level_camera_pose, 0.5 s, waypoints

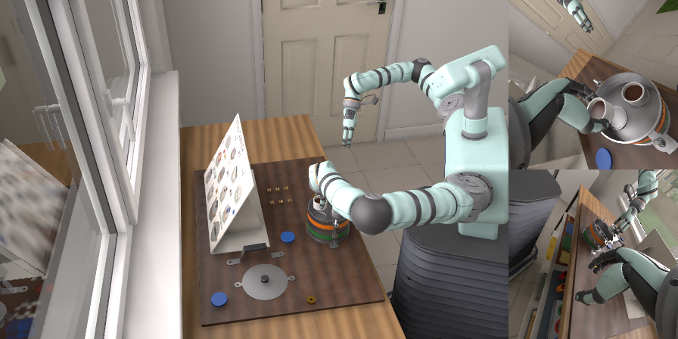R 305 991 1460, -1 100 0, -38 0 -93, 48, tips 13 9 105, 20 69 106, 5 69 105. L 168 1009 1150, 0 100 0, 2 0 -100, 37, tips 13 -14 104, 20 -64 105, 6 -64 105. Base. Camera 1954, -3 61 80, 100 4 0
R576748615499600500462500407048t500500500i500500500m500500500 L542752538500600500502500400037t500500500i500500500m500500500 B500500500

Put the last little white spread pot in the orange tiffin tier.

L542761539500600500500500400023t501489498i499505499m500506499
